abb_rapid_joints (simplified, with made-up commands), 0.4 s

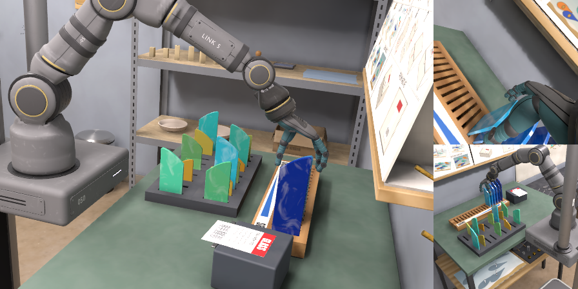R joints -15 30 -3 90 -3 23 7, 597 133 142, 1 0 -100, 99 16 1, 74, tips 13 -4 105, 17 82 105, 3 83 105. Torso joints 582. Base. Camera 652 -805 498, -23 91 -34, 96 27 8
MoveAbsJ [-15.4,29.6,-2.7,90.1,-3.2,23.1,6.5], v10, fine, tool0;
g_MoveTo 74.2;
Set_thumb [13.1,-3.9,104.6];
Set_index [17.4,82.3,105.4];
Set_middle [3.5,83.4,105.3];
Set_torso [582.5];
Set_base [0.0,0.0,0.0];

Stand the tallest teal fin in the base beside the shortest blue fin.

MoveAbsJ [-1.5,34.7,14.4,78.0,4.1,32.2,-20.3], v200, fine, tool0;
g_MoveTo 73.8;
Set_thumb [13.2,-4.0,104.6];
Set_index [17.3,82.3,105.4];
Set_middle [3.6,82.3,105.2];
Set_base [0.1,0.0,0.0];
